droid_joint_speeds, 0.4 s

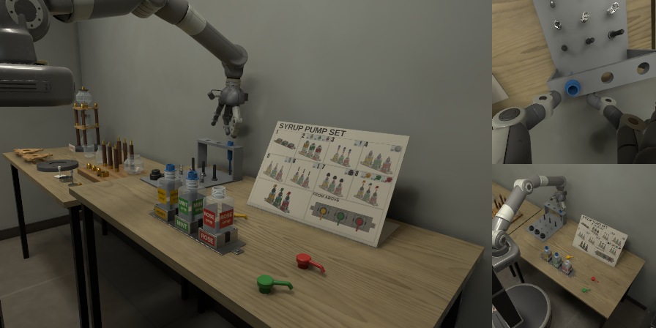R joints -29 67 -21 54 4 73 -94, 744 265 199, -1 4 -100, 12 99 4, 40, tips 0 -33 176, 30 125 157, 0 30 178, -30 124 157. Torso joints 924. Base. Camera 88 -882 381, 52 82 -23, 85 -53 3

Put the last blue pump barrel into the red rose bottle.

[0.00, 0.02, 0.00, -0.01, 0.00, -0.01, 0.00, 0.73, 0.000, 0.000, 0.000, 0.000, 0.000, 0.000, 0.000, 0.000, 0.000, 0.000, 0.000, 0.000, 0.000, 0.000, 0.000, 0.000]
